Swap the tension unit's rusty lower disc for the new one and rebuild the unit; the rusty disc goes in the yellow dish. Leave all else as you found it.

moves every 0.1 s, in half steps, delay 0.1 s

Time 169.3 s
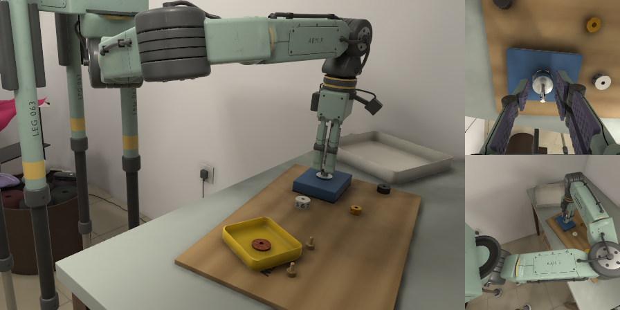C520 R554566436500600500453500412035e480510385

R500454500e498474506
R500450500e500470508
R502448498e498474506
R504458486498500496500e492480502
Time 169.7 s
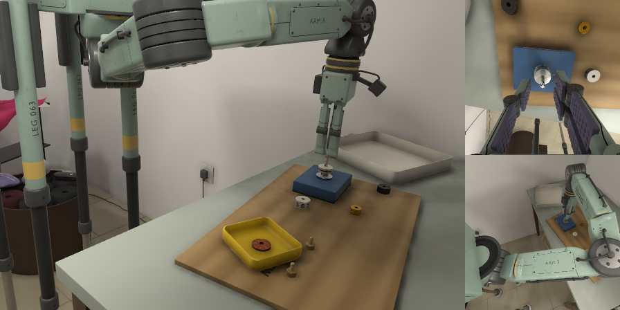C520 R554556436500600500453500412034e479505386

R508472470496500490500e482484496
R516484446494500488500
R524492426492500488500
R528504414492500486500
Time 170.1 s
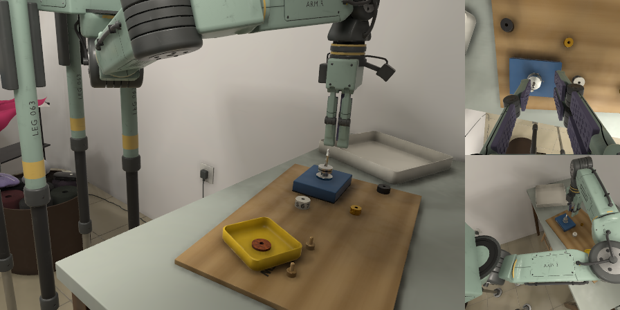C520 R557550428507600497453500412034e476502385

R528514414492500484500e466512482
R520536434492500484500
R514556456490500484500
R508568478492500486500
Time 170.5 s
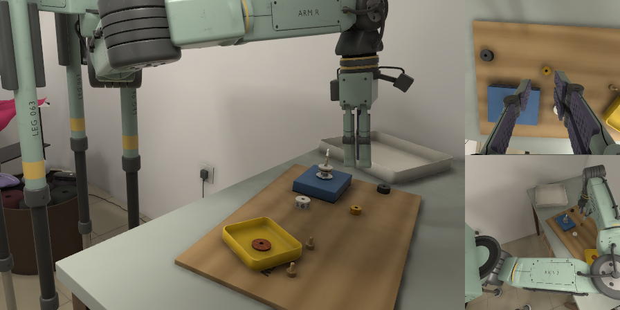C520 R562556412518598491453500412034e469505381

R502572492494500488500e480532486
R500556500
R498534502
R500516502
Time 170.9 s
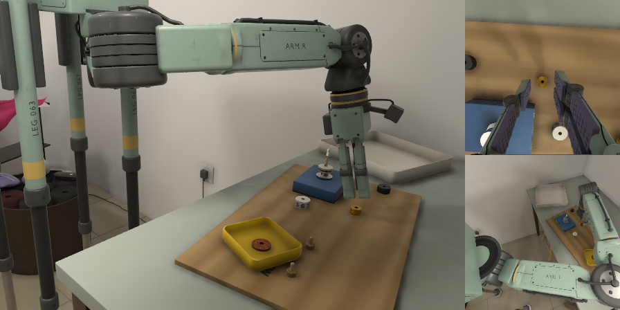C520 R562569410524596487453500412034e466512379

R500506500
hold
hold
R500514500500502500500
R500528500500504498497
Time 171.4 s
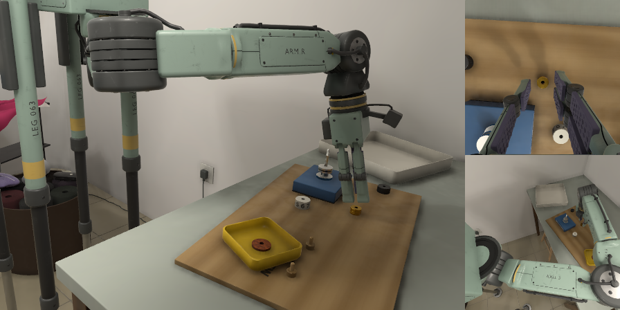C520 R562570410524596487453500412034e466513378

R500534500
R500526500500500500476
R500516502
R500506502500496500500
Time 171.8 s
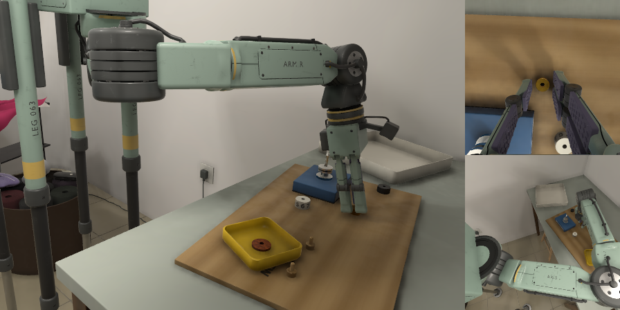C520 R562576410525596487452500412028e466517378

R500500500
hold
hold
R500486500
